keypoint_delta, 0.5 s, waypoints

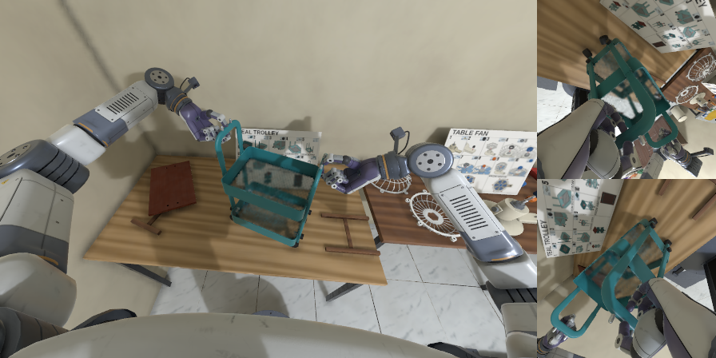R 136 343 341, -97 -9 21, -7 99 8, 8, tips 17 30 107, 18 61 108, 6 45 63, -10 43 56, -22 42 51. L -116 306 453, 91 -5 -41, -4 -100 4, 6, tips 17 -32 107, 18 -61 108, 6 -45 62, -10 -43 56, -22 -42 51. Base. Head 5 49. Camera 769, 0 76 65, 100 0 0

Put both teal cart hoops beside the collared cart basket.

R500501501500507499501491498t499506497i501492496m500500500r500499501l500499501 L500507501500506497499493498t500495497i501508497m500501501r500501500l501500501 B500500500 E500500
